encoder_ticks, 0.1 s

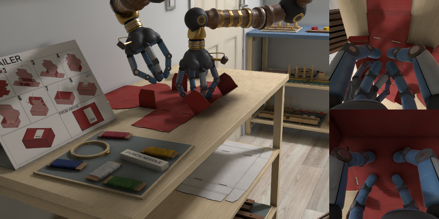R joints 41 38 -93 98 37 -95 13, 566 -55 21, 0 0 -100, 72 69 0, 60, tips 0 -40 179, 40 0 179, 0 40 179, -39 0 179. L joints 23 62 -88 68 84 -101 -89, 638 96 125, -48 0 -88, 63 70 -34, 23, tips 0 22 178, 23 1 175, 0 -21 177, -21 -1 177. Torso joints 503. Base. Camera -83 1254 485, 49 -81 -33, -86 -51 -5
2509,2475,993,3161,2473,971,2193,60,0,-40,179,40,0,179,0,40,179,-39,0,179,2314,2759,1044,2818,3003,895,1030,23,0,22,178,23,1,175,0,-21,177,-21,-1,177,503,0,0,2048

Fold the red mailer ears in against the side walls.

2514,2470,985,3151,2468,985,2187,71,0,-46,182,45,0,181,0,45,181,-45,0,181,2268,2788,1059,2729,2973,943,975,35,0,28,179,31,0,178,0,-28,178,-27,0,178,503,0,0,2048
